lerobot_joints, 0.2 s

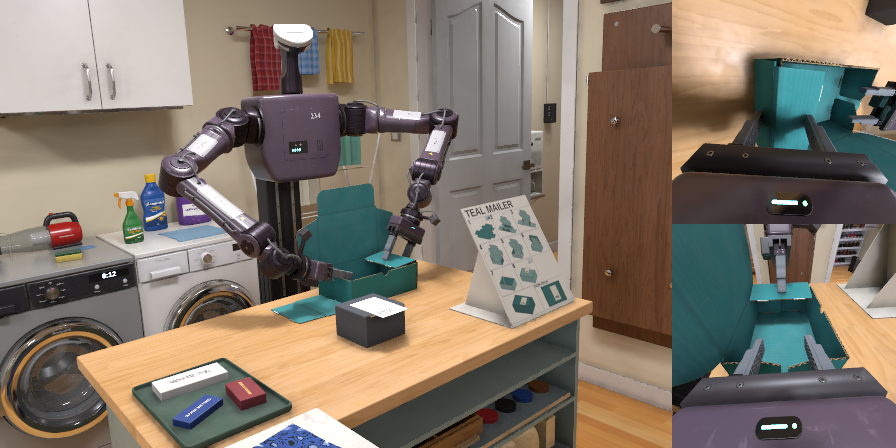R joints 57 52 -95 82 -23 49 31, 454 -93 927, -7 94 -34, 99 9 5, 58. L joints 83 52 -113 106 -38 6 -34, 436 103 925, 4 -52 -86, 8 -85 52, 60. Torso joints 830. Base. Camera 1740 -860 1366, -84 50 -20, 52 85 -5
{"right_j1.pos": 56.8, "right_j2.pos": 51.6, "right_j3.pos": -94.9, "right_j4.pos": 81.8, "right_j5.pos": -22.9, "right_j6.pos": 48.8, "right_j7.pos": 30.5, "right_grip.pos": 52, "left_j1.pos": 82.7, "left_j2.pos": 51.9, "left_j3.pos": -112.5, "left_j4.pos": 106.1, "left_j5.pos": -37.9, "left_j6.pos": 5.6, "left_j7.pos": -33.9, "left_grip.pos": 55, "t1.pos": 829.9, "forward.pos": 0.0, "left.pos": 0.0, "turn_left.pos": 0.0}

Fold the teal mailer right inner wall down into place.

{"right_j1.pos": 55.6, "right_j2.pos": 51.1, "right_j3.pos": -95.1, "right_j4.pos": 81.1, "right_j5.pos": -22.0, "right_j6.pos": 48.0, "right_j7.pos": 30.0, "right_grip.pos": 53, "left_j1.pos": 85.5, "left_j2.pos": 37.9, "left_j3.pos": -113.0, "left_j4.pos": 100.2, "left_j5.pos": -52.4, "left_j6.pos": 1.8, "left_j7.pos": -24.2, "left_grip.pos": 55, "t1.pos": 828.8, "forward.pos": 0.0, "left.pos": 0.2, "turn_left.pos": 0.0}
